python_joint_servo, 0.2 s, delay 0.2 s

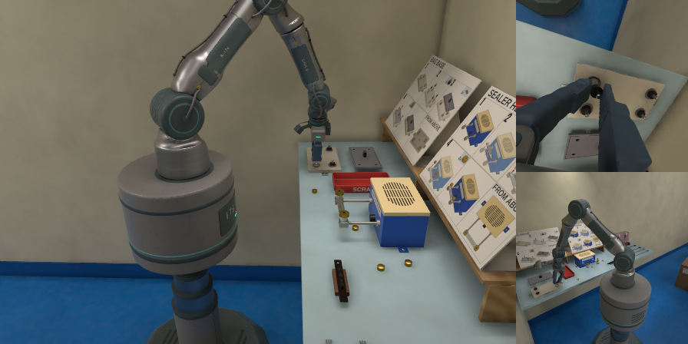R joints -44 40 114 36 22 1, 375 403 55, -5 25 -97, -16 95 26, 18. Torso joints 205. Base. Camera 527 -956 644, -24 87 -43, 97 25 -5
arm.servo_j([-0.762, 0.699, 1.991, 0.630, 0.376, 0.014])
arm.gripper.move(0.018)
torso.move(0.205)
base.move(0.000, 0.000, 0.000)

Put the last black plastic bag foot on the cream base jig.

arm.servo_j([-0.762, 0.749, 1.981, 0.697, 0.344, -0.057])
arm.gripper.move(0.013)
